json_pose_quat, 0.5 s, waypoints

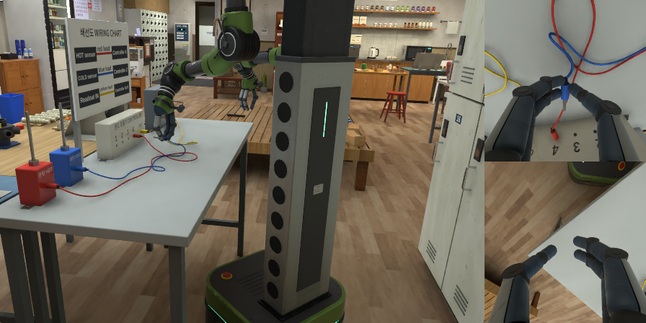R 491 -218 108, 0 0 -100, -20 98 0, 25, tips 0 -22 146, 12 20 147, -12 20 147. L 306 324 68, 2 0 -100, -41 91 -1, 6, tips 0 13 145, 12 -9 146, -12 -11 147. Base. Camera -994 957 437, 75 -58 -31, -60 -80 3
{"right": {"position": [0.491, -0.218, 0.108], "rotation": [0.001, 0.100, -0.995, 0.002], "gripper": 0.025, "thumb": [0.000, -0.022, 0.146], "index": [0.012, 0.020, 0.147], "middle": [-0.012, 0.020, 0.147]}, "left": {"position": [0.306, 0.324, 0.068], "rotation": [0.009, -0.208, 0.978, -0.002], "gripper": 0.006, "thumb": [0.000, 0.013, 0.145], "index": [0.012, -0.009, 0.146], "middle": [-0.012, -0.011, 0.147]}, "base": [0.000, 0.000, 0.000]}

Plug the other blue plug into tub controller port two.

{"right": {"middle": [-0.012, 0.021, 0.147]}, "left": {"position": [0.332, 0.401, 0.056], "rotation": [0.007, -0.366, 0.931, 0.002], "gripper": 0.000, "thumb": [0.000, -0.004, 0.138], "index": [0.012, 0.002, 0.141], "middle": [-0.012, 0.002, 0.141]}}
